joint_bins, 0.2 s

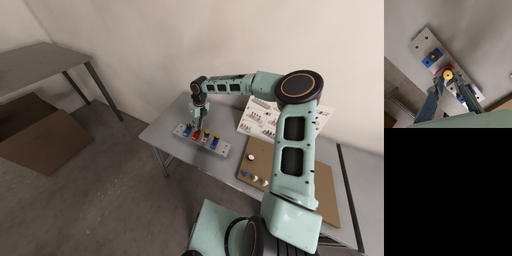R joints 0 62 63 88 -58 67 -166, 474 339 98, 0 0 -100, 87 -50 0, 24. Torso joints 436. Base. Head 24 50. Camera -10 166 694, 59 26 -77, 40 -92 0

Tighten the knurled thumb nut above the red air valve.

128 128 128 128 128 128 128 30 128 128 128 128 128 128
